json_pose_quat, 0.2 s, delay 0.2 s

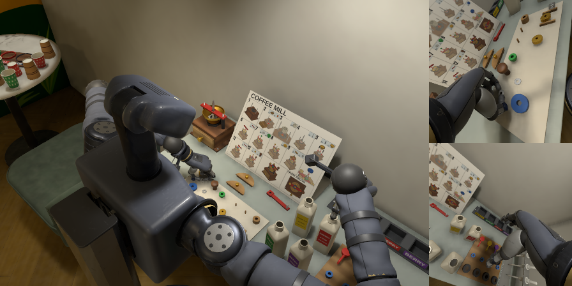R 440 -329 1140, 0 0 -100, 100 0 0, 96, tips 15 -12 123, 21 106 124, 4 106 125, -13 107 122, -28 104 102. L 408 207 815, 1 -1 -100, -69 72 -1, 5, tips 18 -32 106, 18 -60 108, 6 -45 64, -10 -41 58, -21 -41 52. Base. Camera -221 -497 1939, 51 51 -70, 70 -71 -1
{"right": {"position": [0.440, -0.329, 1.140], "rotation": [0.001, -0.707, -0.707, 0.000], "gripper": 0.096, "thumb": [0.015, -0.012, 0.123], "index": [0.021, 0.106, 0.124], "middle": [0.004, 0.106, 0.125], "ring": [-0.013, 0.107, 0.122], "little": [-0.028, 0.104, 0.102]}, "left": {"position": [0.408, 0.207, 0.815], "rotation": [0.000, -0.375, 0.927, -0.006], "gripper": 0.005, "thumb": [0.018, -0.032, 0.106], "index": [0.018, -0.060, 0.108], "middle": [0.006, -0.045, 0.064], "ring": [-0.010, -0.041, 0.058], "little": [-0.021, -0.041, 0.052]}, "base": [0.000, 0.000, 0.000]}

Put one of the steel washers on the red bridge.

{"left": {"position": [0.421, 0.238, 0.849], "rotation": [0.000, -0.408, 0.913, -0.006], "gripper": 0.002, "thumb": [0.017, -0.033, 0.105], "index": [0.019, -0.057, 0.107], "middle": [0.006, -0.044, 0.066], "ring": [-0.010, -0.042, 0.060], "little": [-0.021, -0.040, 0.054]}}
